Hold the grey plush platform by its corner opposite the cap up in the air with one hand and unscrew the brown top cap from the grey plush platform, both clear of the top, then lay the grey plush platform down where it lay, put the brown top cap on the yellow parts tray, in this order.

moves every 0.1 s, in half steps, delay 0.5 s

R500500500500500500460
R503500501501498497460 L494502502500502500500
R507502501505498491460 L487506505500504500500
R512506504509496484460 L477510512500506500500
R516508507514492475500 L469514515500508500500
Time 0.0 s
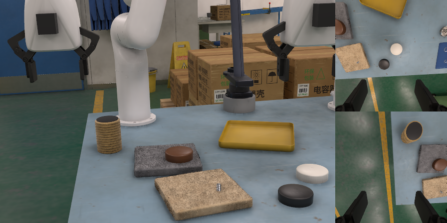C516 R443541450500600500600500507089e485452545 L560541430500600500600500507089e620466517

R521510509516490470500 L462518518500512500500
R523510508516490465500 L454522521500514500500
R525510509518490465500 L447520524500516500500
R523510508517490463500 L440518528500518500500
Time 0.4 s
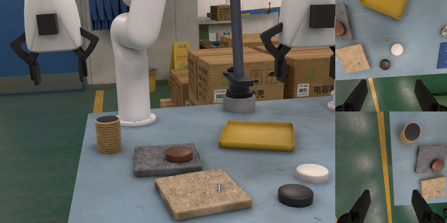C516 R444541450504600502600496508076e484452544 L558542431500600500600500506089e620466517

R525510509517490463500 L440520528500518500500
R523510510516490464500 L438520529500518500500
R525508509515490462500 L440520527500518500500
R523508508515492462500 L438520527500520500500
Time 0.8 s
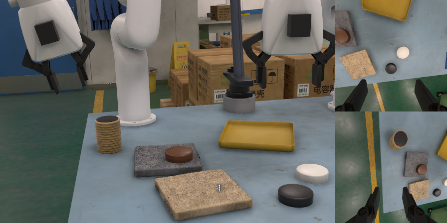C516 R449543452524596513596474514047e473451539 L550545435500600500600500497089e618467516

R523510508515492462500 L440522527498518501500
R525508507512492461500 L438522529498518501500
R525510509512492461500e431538467 L440526528500518500500
R525508507512492461500 L441528526500518500500
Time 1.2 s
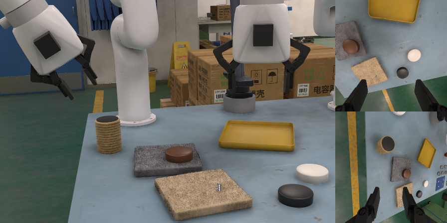C516 R454545454545585526585450516047e459453532 L538549440500600500599500485089e613470515

R525508509514492460500 L443534525500518500500
R523506508512494461500 L444536527500518500500
R523508508512496461500 L447536524500516500500
R520510507510496461500 L449540523498514501500
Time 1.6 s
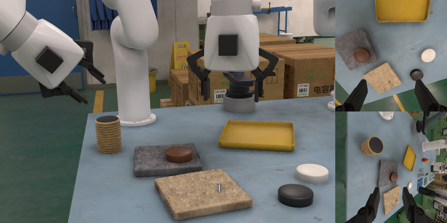C516 R458547455564568536568428515047e446458526 L526554446500600500596500472089e608473513

R523508508510496461500 L453540521498514501500
R525506507510498461500e452558476 L458540519498512501500
R521508509510498461500 L467536513500510500500
R517506506509500464500 L473530513500508500500
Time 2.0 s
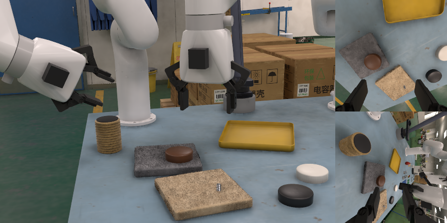C516 R463548457578545544545411511047e433467519 L514560451500600500592500460089e601479511

R517504504508498471500 L478524509500506500500
R510504504506500478500 L483518507501506502500
R507502501504500488500 L491510504
hold
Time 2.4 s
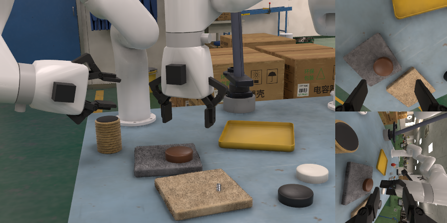C516 R468550459585519548520402505047e424477514 L505568456500600500588500452089e595485510

hold
hold
hold
L501516502500500500487
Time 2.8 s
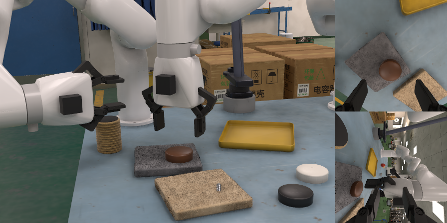C516 R471551459587501549501400501047e418486511 L501573457500600501585500448089e592490510

L501532502
L503546503
L503542501498500501481
L500534500498500501500
L500530500
